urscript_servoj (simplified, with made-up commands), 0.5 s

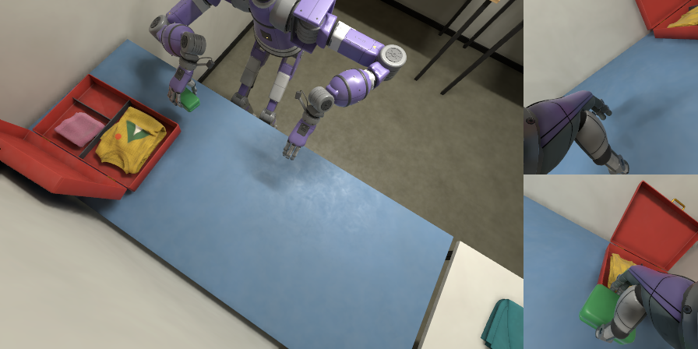R joints 79 36 -47 129 33 -111 72, 483 -115 935, 1 7 -100, 98 -21 0, 60, tips 16 8 125, 21 84 125, 4 84 126, -12 84 122. L joints 107 96 -82 130 64 -56 42, 430 350 929, -1 0 -100, -100 1 1, 84, tips 15 3 124, 21 -97 126, 4 -96 125, -13 -97 122. Torso joints 383. Base. Camera 927 416 1899, -32 -10 -94, -51 86 8
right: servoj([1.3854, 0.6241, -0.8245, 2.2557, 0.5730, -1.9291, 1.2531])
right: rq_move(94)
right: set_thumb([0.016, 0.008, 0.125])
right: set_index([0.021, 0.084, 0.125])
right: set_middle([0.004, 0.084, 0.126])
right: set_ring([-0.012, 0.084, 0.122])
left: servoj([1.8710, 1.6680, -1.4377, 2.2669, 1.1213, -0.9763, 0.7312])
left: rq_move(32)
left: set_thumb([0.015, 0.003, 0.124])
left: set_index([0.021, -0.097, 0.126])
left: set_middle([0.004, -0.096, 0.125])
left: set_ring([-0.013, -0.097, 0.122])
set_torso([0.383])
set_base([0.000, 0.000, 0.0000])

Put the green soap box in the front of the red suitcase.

right: servoj([1.3865, 0.6233, -0.8243, 2.2576, 0.5736, -1.9321, 1.2540])
right: rq_move(134)
right: set_thumb([0.016, 0.029, 0.123])
right: set_index([0.021, 0.071, 0.124])
right: set_middle([0.004, 0.078, 0.125])
right: set_ring([-0.012, 0.082, 0.122])
left: servoj([1.8710, 1.6702, -1.4378, 2.2682, 1.1217, -0.9753, 0.7305])
left: set_index([0.021, -0.097, 0.125])
left: set_middle([0.004, -0.097, 0.125])
set_base([0.020, 0.008, 0.0035])
